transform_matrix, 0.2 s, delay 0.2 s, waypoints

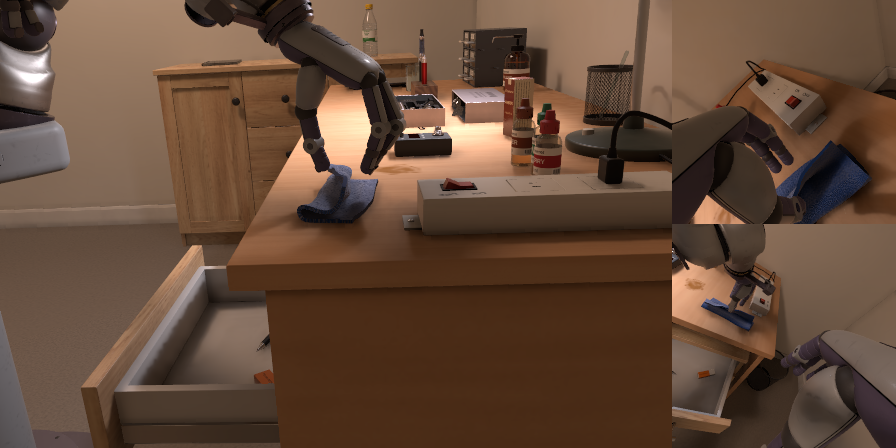R 477 137 960, 0 0 -100, 80 60 0, 106, tips 16 -12 136, 28 115 137, 6 116 138, -18 116 134. L 598 463 800, 0 0 -100, -74 -67 0, 38, tips 16 -25 137, 25 -78 138, 6 -79 138, -14 -79 134. Camera 1140 126 942, -81 48 -32, 52 85 -5
right matrix: -0.604 0.797 0.000 0.477 0.797 0.604 0.000 0.137 0.000 0.000 -1.000 0.960; gripper: 0.106; thumb: 0.016 -0.012 0.136; index: 0.028 0.115 0.137; middle: 0.006 0.116 0.138; ring: -0.018 0.116 0.134
left matrix: 0.668 -0.744 0.001 0.598 -0.744 -0.668 -0.005 0.463 0.004 0.003 -1.000 0.800; gripper: 0.038; thumb: 0.016 -0.025 0.137; index: 0.025 -0.078 0.138; middle: 0.006 -0.079 0.138; ring: -0.014 -0.079 0.134

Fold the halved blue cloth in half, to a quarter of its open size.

left matrix: 0.504 -0.859 -0.092 0.594 -0.864 -0.501 -0.050 0.466 -0.004 0.104 -0.995 0.816; gripper: 0.047; thumb: 0.016 -0.019 0.137; index: 0.025 -0.084 0.138; middle: 0.005 -0.084 0.138; ring: -0.014 -0.085 0.134
